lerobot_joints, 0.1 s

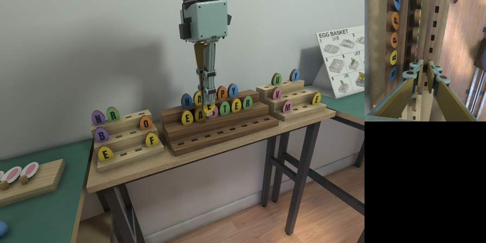R joints -1 44 94 -1 42 92, 864 7 955, 0 -1 -100, -100 1 0, 10. Torso joints 143. Base. Camera 370 234 1144, 86 -24 -44, -32 -94 -11
{"j1.pos": -0.8, "j2.pos": 43.7, "j3.pos": 93.8, "j4.pos": -1.2, "j5.pos": 42.3, "j6.pos": 92.1, "grip.pos": 6, "t1.pos": 142.7, "forward.pos": 0.0, "left.pos": 0.0, "turn_left.pos": 0.0}

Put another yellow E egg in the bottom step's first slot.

{"j1.pos": -4.2, "j2.pos": 44.5, "j3.pos": 95.0, "j4.pos": -0.2, "j5.pos": 40.3, "j6.pos": 94.6, "grip.pos": 0, "t1.pos": 142.7, "forward.pos": 0.1, "left.pos": 0.1, "turn_left.pos": 0.0}
